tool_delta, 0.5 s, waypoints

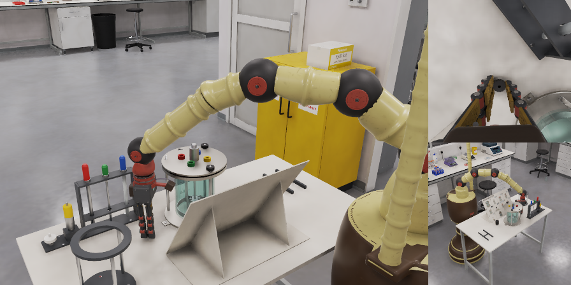R -204 784 1064, 2 100 -1, 8 1 100, 24. Base. Camera 810, 0 41 91, 100 -1 0

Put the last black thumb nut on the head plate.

R496516317483544465477 B500500500
